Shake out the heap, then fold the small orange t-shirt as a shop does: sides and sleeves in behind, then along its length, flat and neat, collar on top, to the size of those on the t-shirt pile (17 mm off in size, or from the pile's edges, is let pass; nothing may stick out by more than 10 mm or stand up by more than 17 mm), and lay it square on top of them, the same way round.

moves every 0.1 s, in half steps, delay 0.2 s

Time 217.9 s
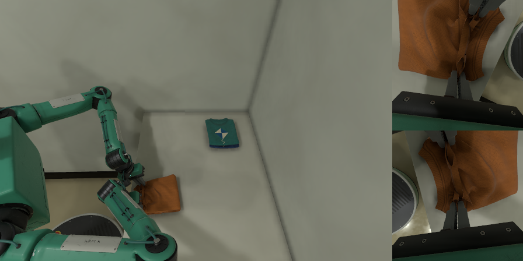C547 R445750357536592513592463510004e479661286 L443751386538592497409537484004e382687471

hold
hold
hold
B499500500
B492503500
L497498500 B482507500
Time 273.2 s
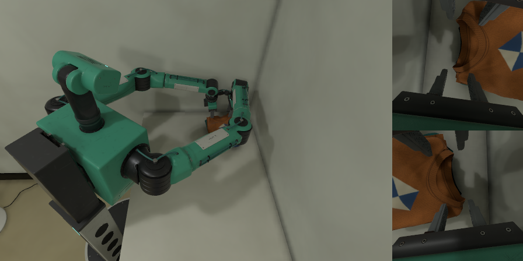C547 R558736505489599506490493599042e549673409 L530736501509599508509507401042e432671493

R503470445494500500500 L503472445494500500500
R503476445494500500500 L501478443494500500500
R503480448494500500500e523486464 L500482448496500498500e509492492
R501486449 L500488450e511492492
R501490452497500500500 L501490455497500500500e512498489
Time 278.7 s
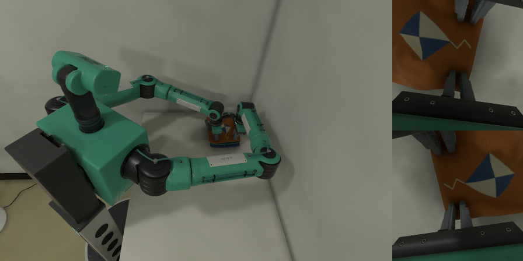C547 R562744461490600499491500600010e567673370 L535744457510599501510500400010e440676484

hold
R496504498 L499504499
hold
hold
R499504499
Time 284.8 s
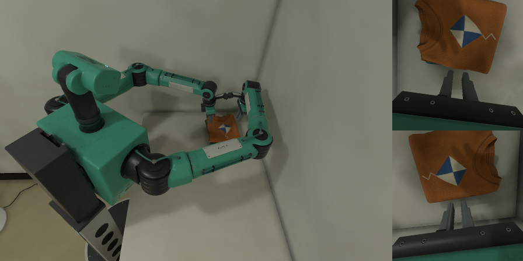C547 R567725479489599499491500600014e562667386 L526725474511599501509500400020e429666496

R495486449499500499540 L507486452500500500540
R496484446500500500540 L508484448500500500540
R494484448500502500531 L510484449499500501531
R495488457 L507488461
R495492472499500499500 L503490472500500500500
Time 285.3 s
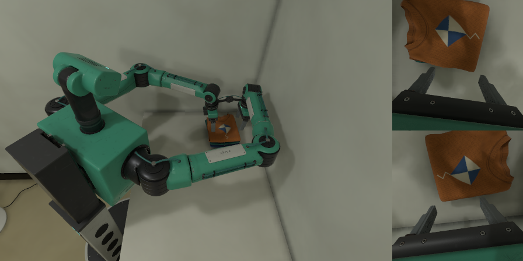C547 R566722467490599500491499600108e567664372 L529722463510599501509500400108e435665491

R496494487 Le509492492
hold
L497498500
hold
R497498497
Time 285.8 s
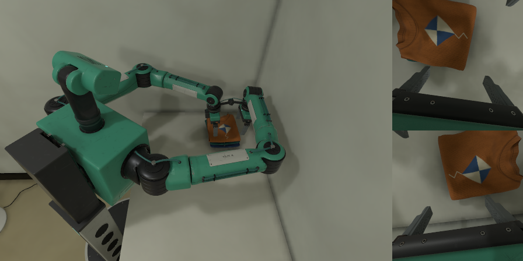C547 R566720462490600499491500600110e568663369 L530720458510600500509499400110e436663489

hold
R499490482 L498490480
R502478451 L498480449
R504468424 L500470425
R505466415 L502466418
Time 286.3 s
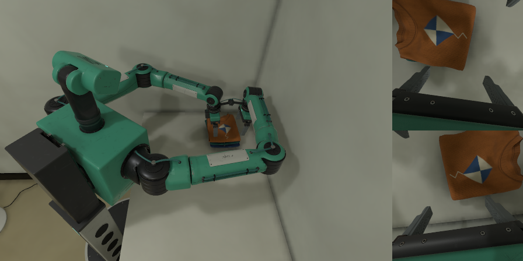C547 R566720459490600499491500600110e569663364 L530719455510600500509499400110e438662488

R505466418 L500468419
R505468421 L499470421500500500500
R501474441 L500476439e525482468
R499486470 L498488472e512486483
R497496494500498500500 L496496496500500500500e503496494
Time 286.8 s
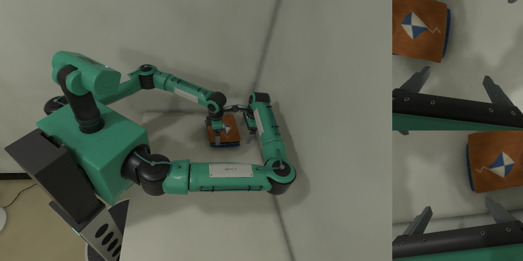C547 R568711437490600499491500600110e570661344 L531711433510600501509500400110e445658479

Re500498503 Le501506499
R499498501500500500500
hold
hold
hold
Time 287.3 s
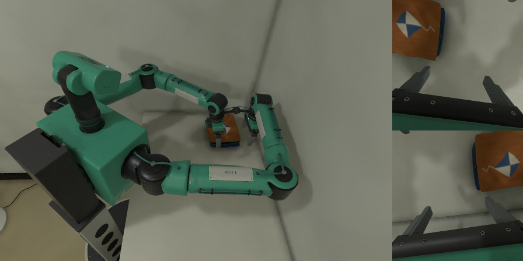C547 R568711435490600499491500600110e570661343 L531710431510600501509500400110e445657479

hold
hold
hold
hold
hold
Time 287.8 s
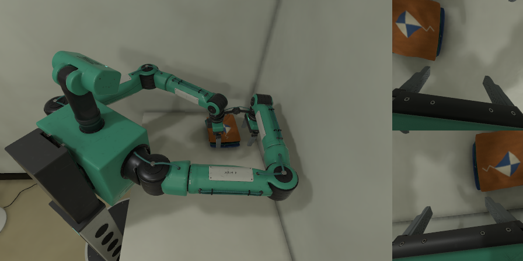C547 R568711435490600499491500600110e570661343 L531711431510600501509500400110e445657479

hold
hold
hold
hold
hold
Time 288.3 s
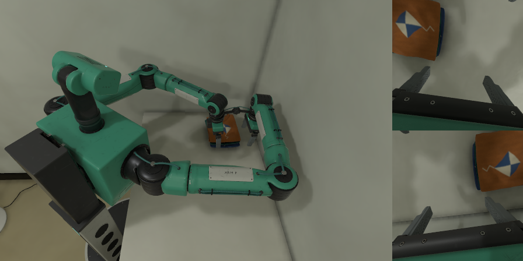C547 R568711435490600499491500600110e570661343 L531711431510600501509500400110e445657479

done
